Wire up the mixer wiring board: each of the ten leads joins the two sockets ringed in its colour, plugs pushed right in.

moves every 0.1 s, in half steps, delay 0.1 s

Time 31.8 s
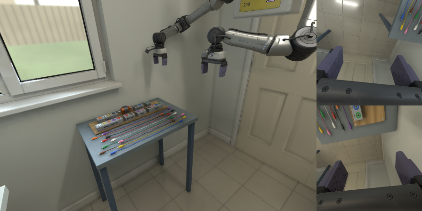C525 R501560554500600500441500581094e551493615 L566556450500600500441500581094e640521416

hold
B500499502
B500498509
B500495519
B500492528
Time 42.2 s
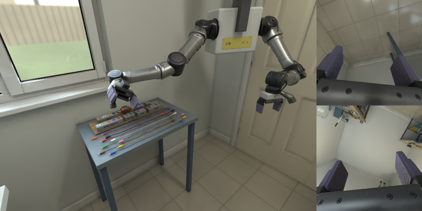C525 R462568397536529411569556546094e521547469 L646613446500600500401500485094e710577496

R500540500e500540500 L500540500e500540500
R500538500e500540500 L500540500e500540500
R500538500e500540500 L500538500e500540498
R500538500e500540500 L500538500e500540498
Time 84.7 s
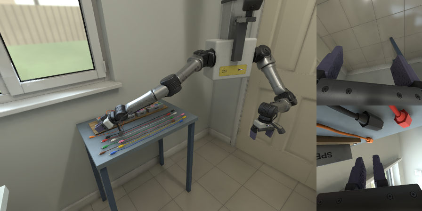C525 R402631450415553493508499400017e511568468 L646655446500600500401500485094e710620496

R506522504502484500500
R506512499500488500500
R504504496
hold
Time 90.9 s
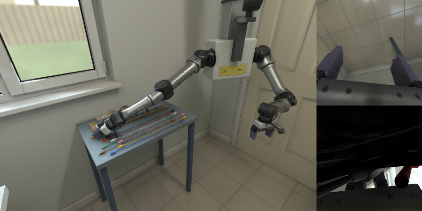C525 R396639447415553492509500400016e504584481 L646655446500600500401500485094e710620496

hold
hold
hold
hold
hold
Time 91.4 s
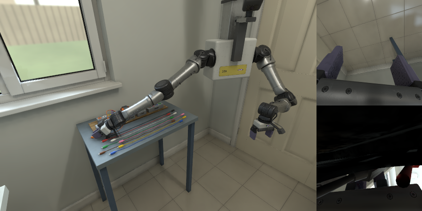C525 R396639447415553492509500400016e504584481 L646655446500600500401500485094e710620496

hold
hold
hold
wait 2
R504476502
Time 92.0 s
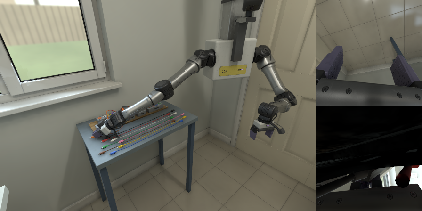C525 R396639447416553492509500400005e504584481 L646655446500600500401500485094e710620496

R508450505
R514430505500496504500
R513420509499492510500
R518424498498480520500e496378478
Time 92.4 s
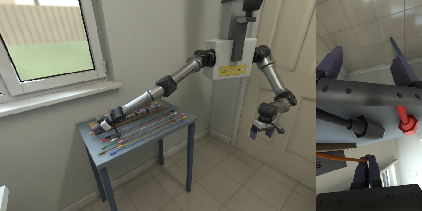C525 R398629448415551489512499401005e508565470 L646655446500600500401500485094e710620496

R520434472495464532500e493414493
R533446445489450537500e505452492
R546454430485442535500e524490480
R563462425486438527500e533510471
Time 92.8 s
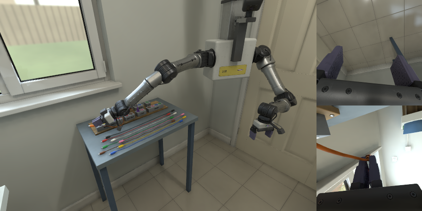C525 R403615441412530463539500408005e509552467 L646655446500600500401500485094e710620496

R574470426486438521500e532508475
R586474435489436513500
R593472446493436507500
R598476454500436500500
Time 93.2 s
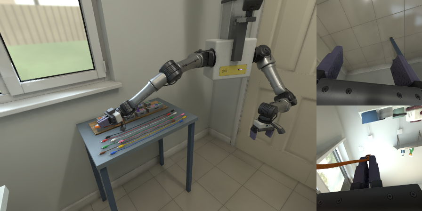C525 R420609426435516426575500434005e515551462 L646655446500600500401500485094e710620496

R601480464506434497500
R602482479512436495500
R603484495518436496500e523480486
R595486512526438496500
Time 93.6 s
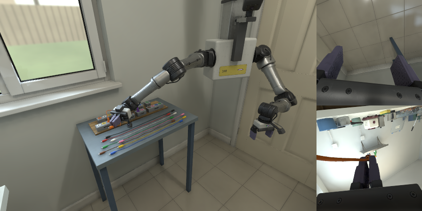C525 R441605420474522406596500474005e520547459 L646655446500600500401500485094e710620496

R588488527532440497500
R577490543538442501500
R565492558540444505500e519502490
R550494572541446512500e508488497
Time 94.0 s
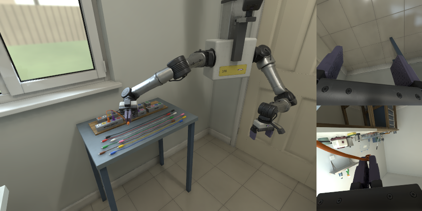C525 R459603427514545412599500516005e526547456 L646655446500600500401500485094e710620496

R531496583543448516500e494474505
R513496589544450520500e487464511
R494500596544452524500e483466515
R476502598542454530500e476468518
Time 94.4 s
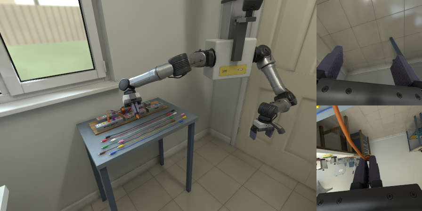C525 R465602445535571439587500550005e524540458 L646655446500600500401500485094e710620496

R460504599539456533500e477484516
R442506595537458535500
R428508590535460539500
R417510583533462541500
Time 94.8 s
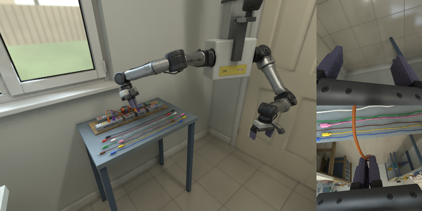C525 R456603465530591472567500574005e519542460 L646655446500600500401500485094e710620496

R407510576531464543500
R396512566526466544500
R389516557524466546500
R384518546520468548500
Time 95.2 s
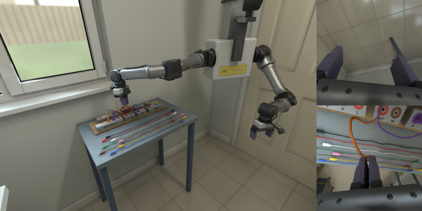C525 R436605480505600497546500589005e513553464 L646655446500600500401500485094e710620496

R381520536518468548500
R377524526516468550500
R376528516512470551500
R387536509508472547500
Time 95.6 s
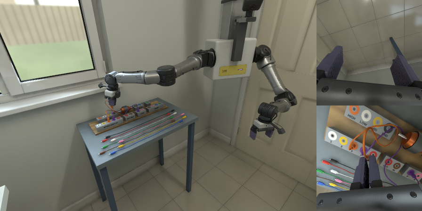C525 R412610487471595508525499597005e505563472 L646655446500600500401500485094e710620496

R403542506505476541500
R431548504502484528500
R461548505499494516500
R486536501
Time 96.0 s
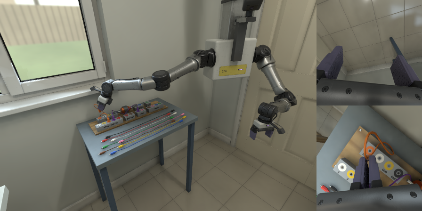C525 R394618489448585506511500599005e499571481 L646655446500600500401500485094e710620496

R496518500
R500504498500500500500
hold
hold
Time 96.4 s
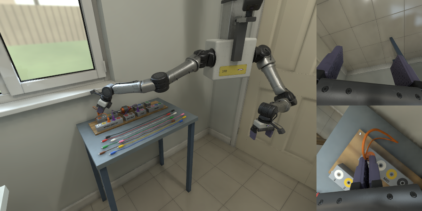C525 R393622489447585505511500599005e499572482 L646655446500600500401500485094e710620496

R500504500
R500510500502500498500
R498512500506500499500
R498512498506500499500
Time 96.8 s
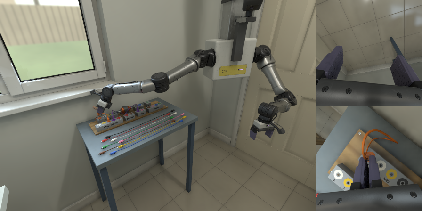C525 R393623489448585506511499599005e498573483 L646655446500600500401500485094e710620496

R500514498
R502516498502500500500
R502518498
R502518496
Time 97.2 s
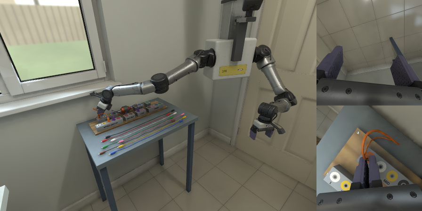C525 R393626489448585509511496599005e499575484 L646655446500600500401500485094e710620496

R504522496
R506528495
R510532495
R512534495
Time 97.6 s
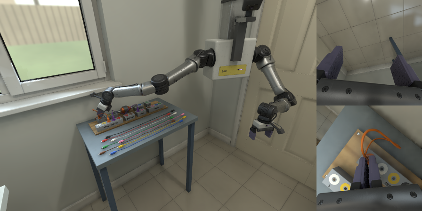C525 R392627489445583510511496599005e499577483 L645655446500600500401500485094e710620496

R514534495
hold
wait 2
R519536494
R523540494
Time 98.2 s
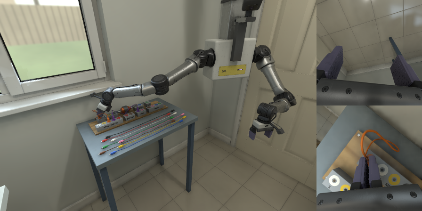C525 R392627489444583510511496599005e500577483 L645655446500600500401500485094e710620496

R525542494
R525544494
hold
hold
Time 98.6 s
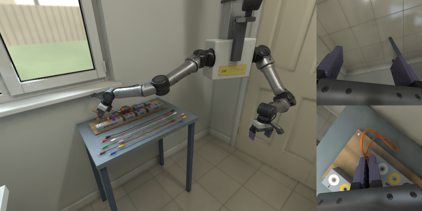C525 R393628488444582510511496599005e501578482 L645655445500600500401500485094e710620496

hold
R508522497499500494500
R504508500500500500500e492494505
R504504502
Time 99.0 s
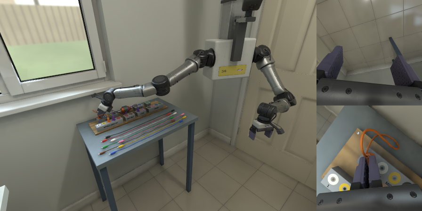C525 R393628488443582510512496599005e501577482 L646655446500600500401500485094e710620496

R506502502498500498500
R506502501495500494500
R508500501491500491512
R506500501493500493500
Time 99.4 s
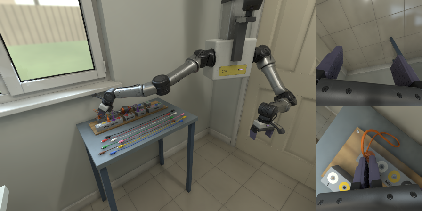C525 R394628489445583508512498599005e500575482 L646655446500600500401500485094e710620496

hold
hold
R500500500
hold
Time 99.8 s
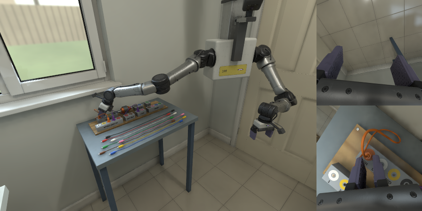C525 R395628489447585506512500599017e500575482 L646655446500600500401500485094e710620496

hold
R498500502
R494498501
R492498501
R492498501
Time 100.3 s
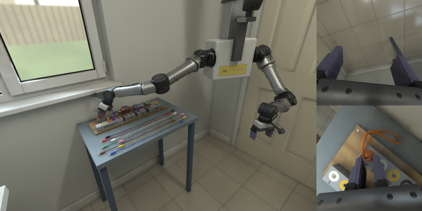C525 R394627489447584506512500599017e499575483 L646655446500600500401500485094e710620496

hold
R498500500
hold
R500500500500500498483
hold
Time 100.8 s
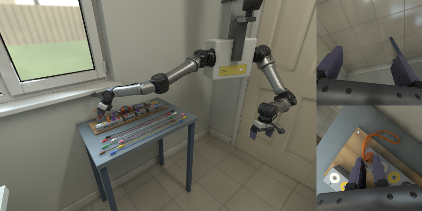C525 R393627489447585506512500599017e498575484 L646655446500600500401500485094e710620496

R500500500500500500500
hold
hold
hold
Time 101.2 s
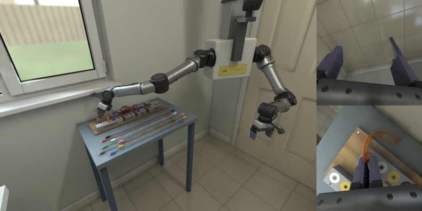C525 R393627489447585506512500599005e498575484 L646655446500600500401500485094e710620496

R500504500
R504510498
R506516497
R508524497
R510528497
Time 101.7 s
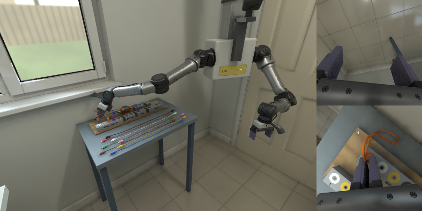C525 R393628489446584507512500599005e499575483 L646655446500600500401500485094e710620496

R510528497
R512530495
hold
hold
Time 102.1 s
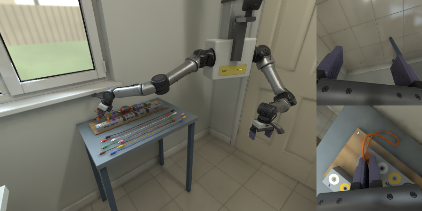C525 R393628489445583507512500599005e500576482 L645655446500600500401500485094e710620496

hold
R506516499498500496500
R500504500500500500512
R500502502
hold
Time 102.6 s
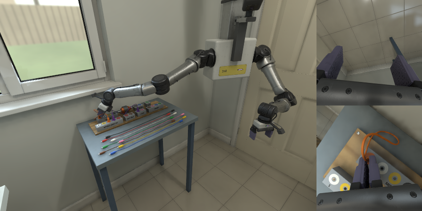C525 R393628489444582507512500599005e500576483 L646655446500600500401500485094e710620496

hold
hold
hold
R502496500
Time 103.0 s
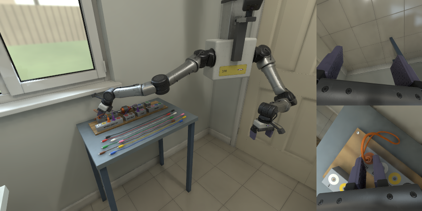C525 R393628489445583507512500599017e499576483 L646655446500600500401500485094e710620496

R512482499
R530466499
R558454501e548472432
R582450505498498496500e567462421
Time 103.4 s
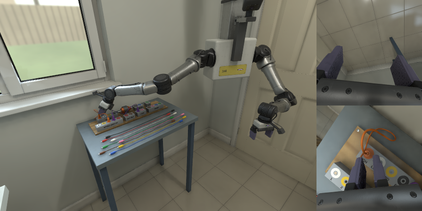C525 R399622489445583507512500599017e505573475 L646655446500600500401500485094e710620496

R605456511499494486500e564458427
R619464518498488474500
R627474523499484462500
R626482525500482454500
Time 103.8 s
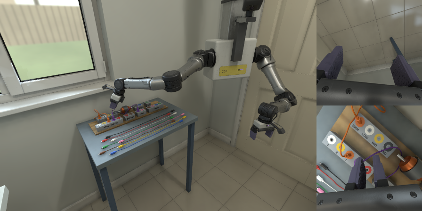C525 R423614492458591502504500600017e518564462 L646655446500600500401500485094e710620496

R622490526500480448500
R620496526503478444500e511464489
R616500528505476442500
R614502528507476440500
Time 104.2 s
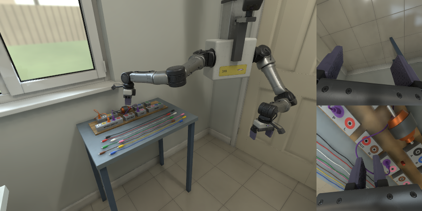C525 R448612498495600499489500599017e521557459 L646655446500600500401500485094e710620496

R610506527509476441500
R608510529513476441500
R606514529517474441500
R606516529519474441500
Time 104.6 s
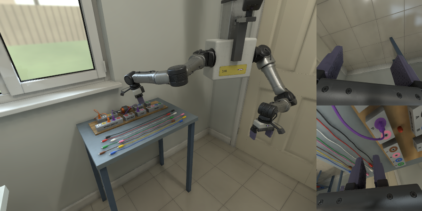C525 R470614504534593510471500596017e524558457 L646655446500600500401500485094e710620496

R604520527521476444500
R604524529523476444500
R606530529524476448500
R604536529524478452500
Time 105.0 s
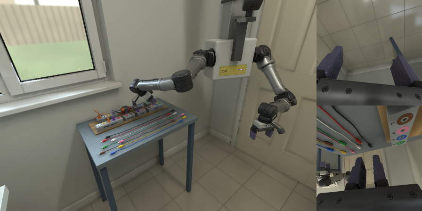C525 R492619509563571532455500589017e531566454 L646655446500600500401500485094e710620496

R596542526521482464500
R582544525516488473500
R560540521509494487500
R537534515
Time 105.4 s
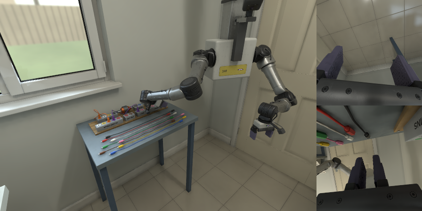C525 R509627514572553545447500585017e542576452 L646655446500600500401500485094e710620496

R517520507
hold
hold
hold
hold
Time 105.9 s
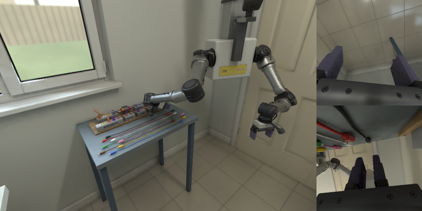C525 R512630515572553545447500585017e543577452 L646655446500600500401500485094e710620496

R513512511500496498495
R528524520500492498500
R534532525500490500500
R528532520500492500500
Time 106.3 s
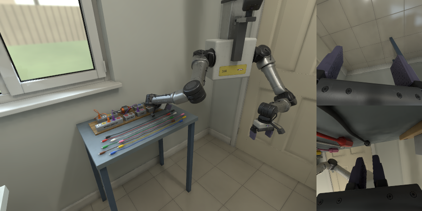C525 R517635519569553549442500582012e546580452 L646655446500600500401500485094e710620496

R517530511500494500500
R508524505
R502518500
R500512500
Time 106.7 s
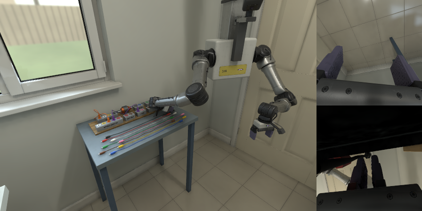C525 R519639520569553550441500581012e548583453 L646655446500600500401500485094e710620496

hold
hold
R500500500500500500488
hold
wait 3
